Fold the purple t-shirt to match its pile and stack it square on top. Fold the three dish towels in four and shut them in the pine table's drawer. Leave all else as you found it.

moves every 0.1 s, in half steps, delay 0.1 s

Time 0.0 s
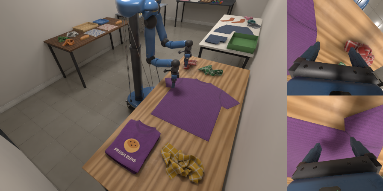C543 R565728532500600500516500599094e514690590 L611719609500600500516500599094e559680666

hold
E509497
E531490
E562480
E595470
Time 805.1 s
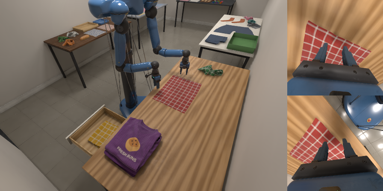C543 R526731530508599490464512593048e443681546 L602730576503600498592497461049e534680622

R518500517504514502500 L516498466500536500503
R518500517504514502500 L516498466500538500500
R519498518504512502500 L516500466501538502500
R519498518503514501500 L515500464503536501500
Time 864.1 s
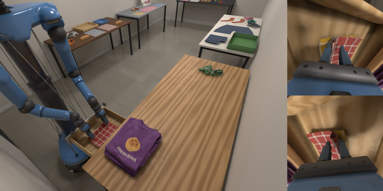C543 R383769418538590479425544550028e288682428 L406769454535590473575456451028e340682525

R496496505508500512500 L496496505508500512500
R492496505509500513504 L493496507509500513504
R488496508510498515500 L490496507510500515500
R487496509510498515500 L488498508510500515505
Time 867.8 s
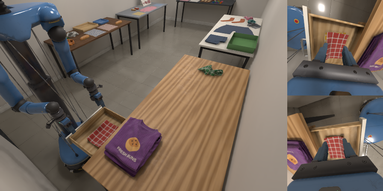C543 R363724401522597486419526553048e275681431 L404724463522597486581474447048e336681527

hold
B500501500
B500504500
B500509500
B500515500
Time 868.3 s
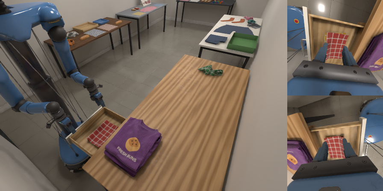C543 R364724402522597486419526553048e275681432 L405724464522597486581474447048e336681528

L502500503 B500521500
B500527500
B500533500
B500538500
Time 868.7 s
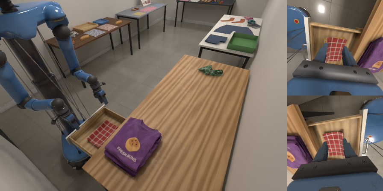C543 R369724411522597486419526553048e280681439 L410724473522597486581474447048e341681535

B499542500
B499546500
B500549500
B500552500
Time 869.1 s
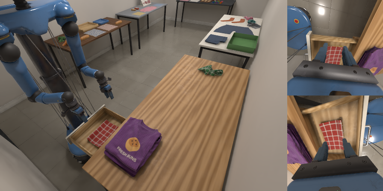C543 R382724430522597486419526553048e293681459 L422724492522597486581474447048e354681556

B500554501
B499556501
B500558500
B500558500
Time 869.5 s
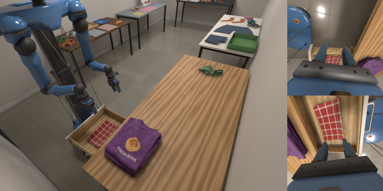C543 R394724448522597486419526553048e303681475 L434724510522597486581474447048e364681571

B500558500
B499557500
B499555500
B500552500
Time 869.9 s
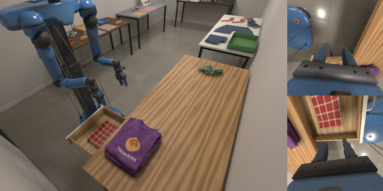C543 R408724470522597486419526553048e318681497 L448724532521597486581474447048e378681593

B500550500
B500547500
B499543500
B500538500
